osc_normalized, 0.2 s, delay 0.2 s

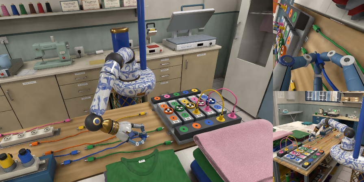R 612 -70 46, 1 82 -58, -2 -58 -82, 9, tips 0 -13 143, 12 5 143, -12 5 144. Base. Camera 1165 -222 612, -85 21 -48, 27 96 -7

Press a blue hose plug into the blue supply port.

[0.000, 0.000, 0.004, 0.000, 0.000, 0.000, 0.60, 0.000, 0.000, 0.000, 0.000, 0.000, 0.000, 0.000, 0.000, 0.000, 0.000, 0.000, 0.000]
